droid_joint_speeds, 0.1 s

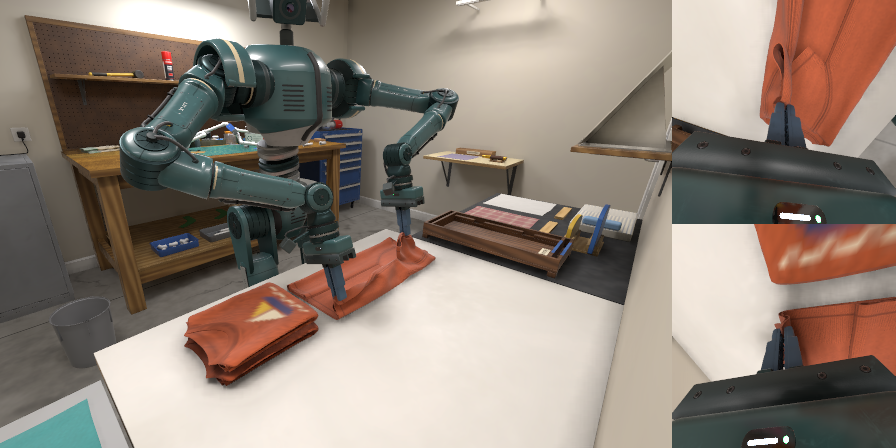R joints 51 49 -88 111 -145 68 -16, 424 -195 53, 36 -1 -93, -93 2 -36, 4. L joints 83 32 -116 115 -123 67 3, 389 110 103, 21 1 -98, -98 1 -21, 2. Torso joints 501. Base. Camera 821 -625 430, -65 68 -35, 72 69 1

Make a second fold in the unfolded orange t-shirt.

[-0.14, 0.06, -0.03, 0.11, -0.39, -0.07, 0.21, 1.00, -0.16, 0.04, -0.07, 0.14, -0.35, -0.02, 0.25, 1.00, 0.000, 0.000, 0.000, 0.00]
